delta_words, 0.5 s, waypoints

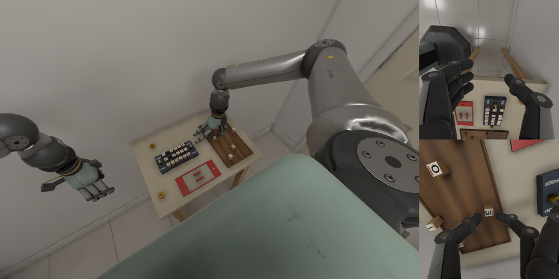R 29 637 459, -5 100 -2, -95 -5 -31, 22, tips 0 -21 145, 23 101 131, 0 19 146, -23 100 132. L -387 552 179, 0 100 0, -52 0 86, 52, tips 0 35 145, 23 -34 147, 0 -34 147, -23 -34 147. Base. Head -31 56. Camera 1500, 0 83 56, 100 0 0

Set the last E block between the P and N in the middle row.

R left 2 down 19 near 1 tipaway 0 open 1t500500500i500502498m500500500r500504497 L right 0 close 1t500499500i500500500m500500500r500500500 B500500500
